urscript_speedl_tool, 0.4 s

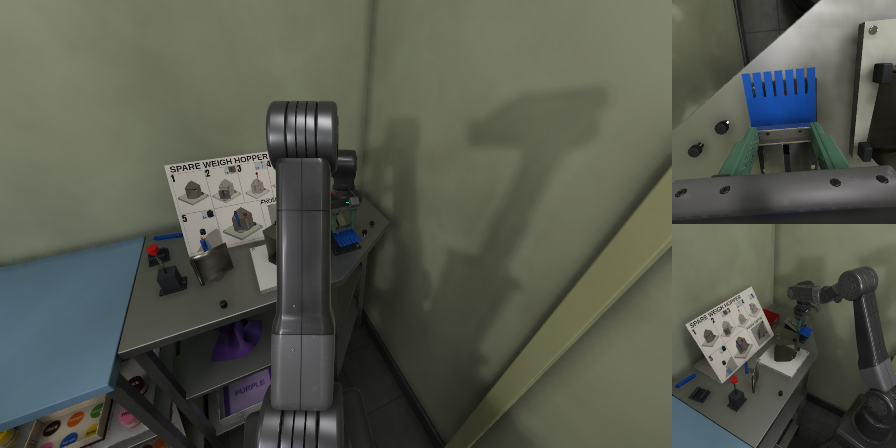R 23 524 705, 0 100 0, -92 0 -40, 56. Base. Camera 601, 0 59 81, 100 0 0

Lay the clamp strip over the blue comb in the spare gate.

speedl(in_tool([0.000, 0.001, 0.011, 0.00, 0.00, 0.00]), a=5)
rq_move(150)
set_base([0.000, 0.000, 0.000])
